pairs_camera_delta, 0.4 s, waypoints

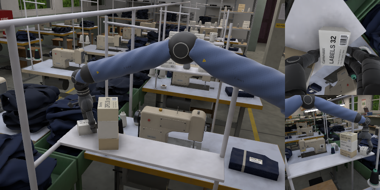R -263 153 1259, 11 89 44, -38 -37 85, 56, tips 0 -40 177, 15 39 178, -15 39 178. Camera 670, 5 -92 -38

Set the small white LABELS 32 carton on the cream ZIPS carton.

position x=+0 y=-4 z=-1 grip=-17 thumb thumb_x=+0 thumb_y=+20 thumb_z=-6 index index_x=+0 index_y=-17 index_z=-3 middle middle_x=+0 middle_y=-15 middle_z=-3
